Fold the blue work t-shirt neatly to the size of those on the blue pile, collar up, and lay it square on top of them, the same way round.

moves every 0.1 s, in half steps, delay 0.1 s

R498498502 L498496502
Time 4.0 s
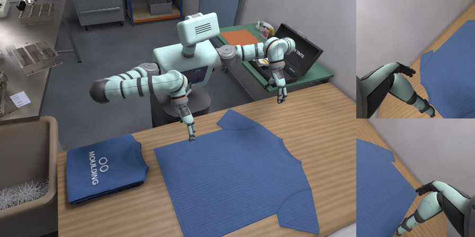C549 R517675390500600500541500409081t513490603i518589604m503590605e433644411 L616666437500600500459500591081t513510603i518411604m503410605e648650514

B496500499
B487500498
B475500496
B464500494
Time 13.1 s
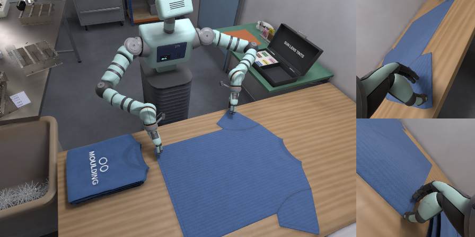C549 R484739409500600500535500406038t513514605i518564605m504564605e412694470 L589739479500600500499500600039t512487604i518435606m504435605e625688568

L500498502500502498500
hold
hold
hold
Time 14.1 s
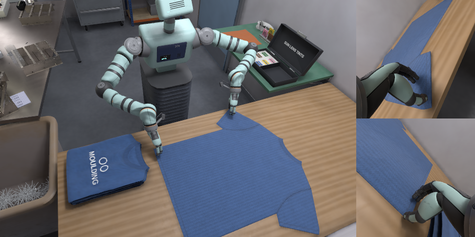C549 R484739409500600500535500406038t513514605i518564605m504564605e412695470 L589739479500600500500500600039t512487604i518435606m504435605e625688568

R500502500 L498500502
R502508498 L498506502
R502514498 L498508502
R501514496 L498508502
R499512496
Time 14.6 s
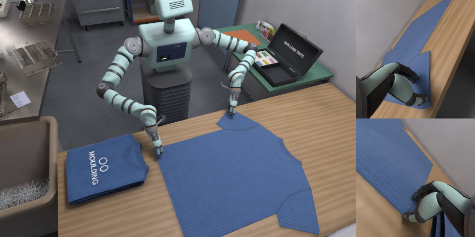C549 R485742408500600500535500406038t513514605i518564605m504564605e413696470 L589741479500600500500500600039t512487604i518435606m504435605e625689568

R500508500
R498506502
Rm500501501 L500500500
L500502498
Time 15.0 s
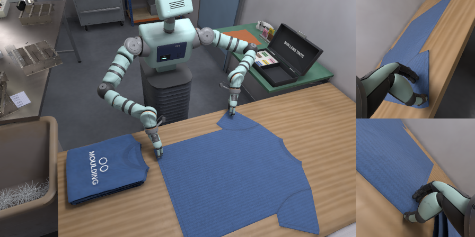C549 R485743407500600499535500406037t513514605i518564605m504564605e414697470 L589741480500600500500500600039t512487604i518435606m504435605e625690568

R498504502
L498500500
R498502502t500501499m500501501 L498502500
Ri500502500
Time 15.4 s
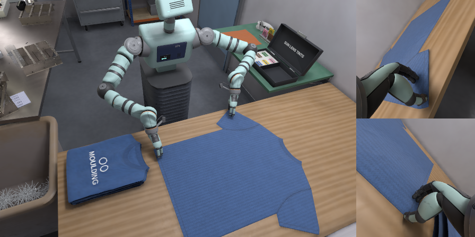C549 R485743407500600499535499406037t513514605i518563605m504563605e414697470 L589742479500600500500500600039t512487604i518435606m504435605e624690568

Ri500502501
Rm500502501
hold
Rm500502501
Rt500504501i500494500m500495501 L498498502t500495500i500506499m500504500
Rm500495500 L498500502
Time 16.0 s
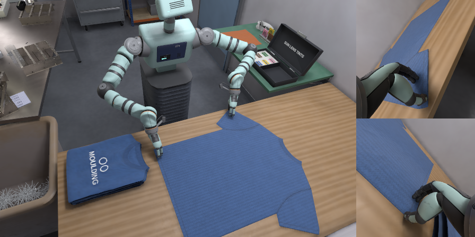C549 R485743407500600499535499406036t513515604i518564606m504564605e414697470 L589743480500600500500500600039t512487604i518435606m504435605e624691568

Ri500494500m500495500 L498502500i500506500m500504501
Rt500505500i500493500m500494500 L498502500t500496500i500504500m500504500
Rt500505500i500493500m500495500 Li500504500m500505500
Rt500505500i500493500m500495500 Lt501496500i500505500m500505500
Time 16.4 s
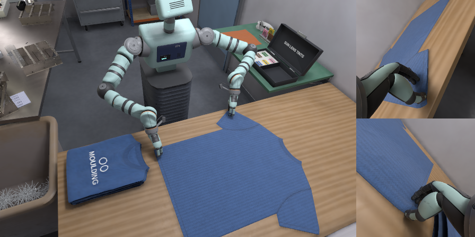C549 R485743407500600499535499406025t513520605i518558606m504558605e414697470 L589743479500600500500500600029t512482604i518441605m504440605e624691568

Rt500505500i500492499m500494500 L500502502i500505500m500505500
Rt500505500i500492499m500495500 Lt501496500i500505500m500505500
Rt500506500i500492499m500495500 Lt500496500i500505500m500505500
Rt499506500i500494500m500495500 Li500505500m500505500
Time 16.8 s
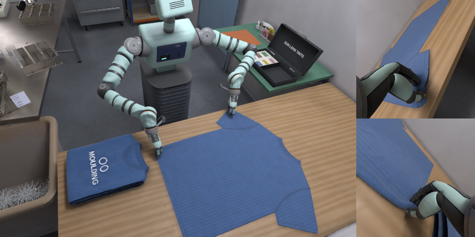C549 R485743407500600499535499406013t513525605i518550606m504552605e414697470 L589743479500600500500500600021t513479604i518446605m504445605e624691568

Rt499506500i500494500m500495500 Lt500496500i500505500m500505500
Rt499506499i500494499m500495500 Lt500496500i500506500m500505500
Rt500507499i500493498m500495500 Lt500496500i500506500m500505500
Rt500508499i500493498m500495500 L498504502t500495500i500506500m500506500
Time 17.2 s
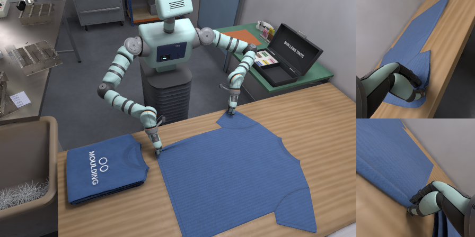C549 R485743407500600500535500406004t512529605i518545606m504547606e414697470 L589743479500600500500500600012t513476604i518452606m504450606e624691568

Rt501503500i500498500m500494500 Lt500495500i500507499m500506500
Rt501511497i499494498m500497498 Lt500495500i500507499m500506500
Rt503526489i497484493m500491495 L500502500t500495500i500506498m500506499
Rt505538479i496475487m501488493 L500502500t500494500m500506500
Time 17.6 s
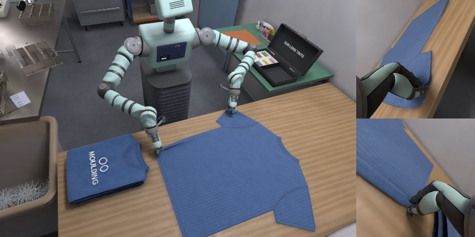C549 R485743407500600500535500406001t512530606i518543606m503544606e414696470 L589743480500600500500500600002t512472605i518458605m504456606e624691568

Rt506541475i496473484m501486492
Lt502483494i498509496m500506497
Lt504469485i497518490m501511493
Rm501486492 Lt506459476i497525484m502514490
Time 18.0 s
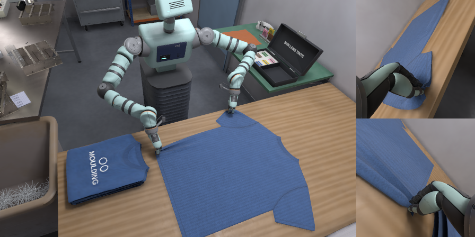C549 R485743408500600500535500406000t512532605i518542605m504543605e414697470 L589743479500600500500500600000t511471605i515461604m503460606e624691568

R500502502
Lt507462477m502513492
hold
R498504502 L498502502
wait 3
L498504502
hold
hold
